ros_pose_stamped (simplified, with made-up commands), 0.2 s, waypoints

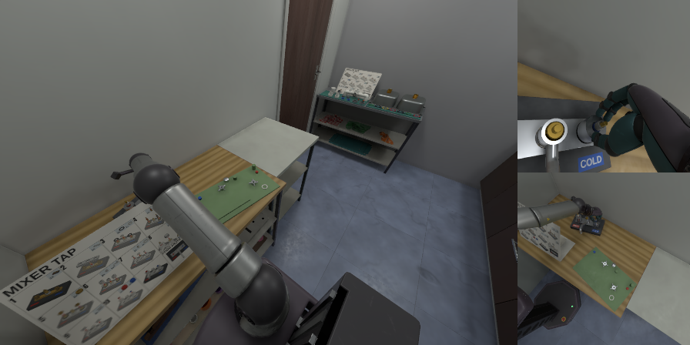R 815 -48 102, 3 -1 -100, 97 -25 4, 24, tips 15 27 124, 25 65 125, 6 66 125, -10 42 60, -22 39 55. Base. Camera -4 90 756, 46 -56 -68, -77 -64 0
pose: {position: {x: 0.8154, y: -0.0483, z: 0.1019}, orientation: {x: 0.792, y: 0.611, z: 0.011, w: 0.014}}
gripper: {position: 0.0238}
thumb: {thumb_x: 0.0150, thumb_y: 0.0269, thumb_z: 0.1244}
index: {index_x: 0.0245, index_y: 0.0654, index_z: 0.1247}
middle: {middle_x: 0.0062, middle_y: 0.0660, middle_z: 0.1252}
ring: {ring_x: -0.0101, ring_y: 0.0419, ring_z: 0.0603}
little: {little_x: -0.0217, little_y: 0.0391, little_z: 0.0548}
base: {forward: 0.0000, left: 0.0000, turn_left: 0.000}

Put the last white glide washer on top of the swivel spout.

pose: {position: {x: 0.8155, y: -0.0480, z: 0.1149}, orientation: {x: 0.792, y: 0.611, z: 0.011, w: 0.014}}
gripper: {position: 0.0227}
thumb: {thumb_x: 0.0151, thumb_y: 0.0274, thumb_z: 0.1245}
index: {index_x: 0.0237, index_y: 0.0652, index_z: 0.1257}
middle: {middle_x: 0.0062, middle_y: 0.0664, middle_z: 0.1252}
ring: {ring_x: -0.0101, ring_y: 0.0402, ring_z: 0.0648}
little: {little_x: -0.0211, little_y: 0.0391, little_z: 0.0566}
base: {forward: -0.0001, left: 0.0001, turn_left: 0.000}
